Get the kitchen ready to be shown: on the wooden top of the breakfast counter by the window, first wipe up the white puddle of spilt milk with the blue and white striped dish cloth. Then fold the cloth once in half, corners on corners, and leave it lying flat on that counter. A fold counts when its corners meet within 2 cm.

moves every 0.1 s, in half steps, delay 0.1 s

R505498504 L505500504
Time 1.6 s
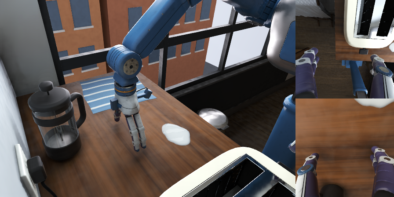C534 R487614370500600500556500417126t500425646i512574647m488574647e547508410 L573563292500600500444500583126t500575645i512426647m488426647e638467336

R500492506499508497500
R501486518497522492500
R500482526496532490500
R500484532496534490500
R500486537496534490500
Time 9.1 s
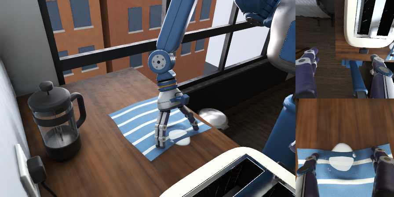C534 R528617368525587457417496444126t500425645i512574647m488574647e549494420 L574563293500600500444500583126t500575645i512426647m488426647e638467336

R522506457
R519506458
R517506457t500505502
R516504457
R514506454
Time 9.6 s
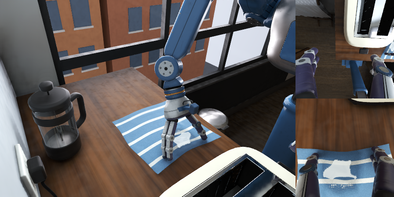C534 R532616358525587457417496444126t500425646i512574647m488573647e556495409 L574563293500600500444500583126t500575645i512426647m488426647e638467336

R514506456
R514506456t500505501m500500501
R514506454
R516506455m500500501
R516506455m500499500
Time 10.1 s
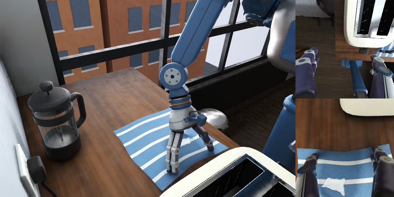C534 R535616346525587457417496444126t500425645i512574647m488574647e562498400 L574563293500600500444500583126t500575645i512426647m488426647e638467336

R516504455
R516506455
R516506457
R514504467t500505502
hold
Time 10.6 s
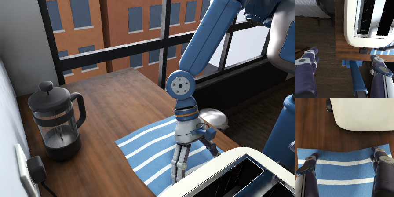C534 R537617334525587457417496444126t500425645i512574647m488574647e567501393 L574563293500600500444500583126t500575645i512426647m488426647e638467336

Rm500500499
R507506499
R506498500500500500500
R503488508499500502500
R496472516500500504500t500503502
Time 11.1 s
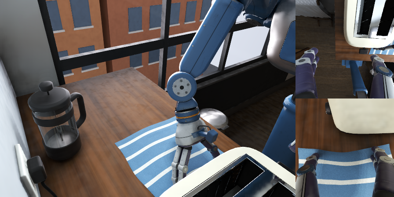C534 R537616333525587457417497444126t500428646i512574647m488574646e568502392 L573563293501600500444500583126t500575645i512426647m488426647e638467336

R485464533506500507500t500498500m500500501
R475470550511502509500t500496499
R466484566517502511500
R459494574521500513500
R454500581524500514500t500499499
